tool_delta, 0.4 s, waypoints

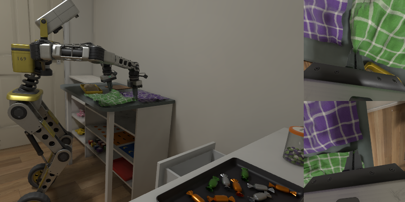R -90 304 1380, 11 99 9, 64 0 -77, 3. L -298 302 1584, 19 97 15, -74 24 -62, 2. Base. Camera 1142, 2 23 97, 100 -7 0

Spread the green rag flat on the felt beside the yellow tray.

R501500516500490499502 L499509513482500500498
